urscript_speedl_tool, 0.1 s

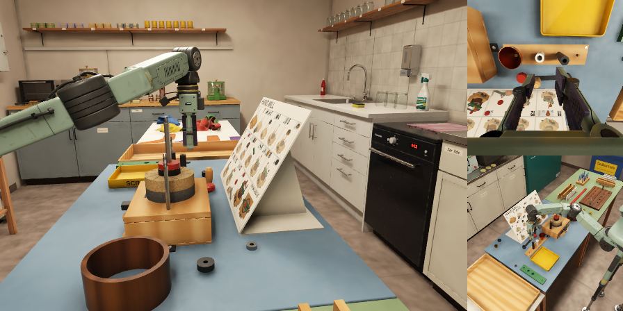R -137 200 967, 0 100 0, -13 0 99, 38. Base. Camera 337, 0 25 97, 100 1 0

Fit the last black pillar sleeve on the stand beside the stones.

speedl(in_tool([0.070, 0.114, 0.060, 0.00, 0.00, 0.00]), a=5)
rq_move(175)
set_base([0.000, 0.000, 0.00])
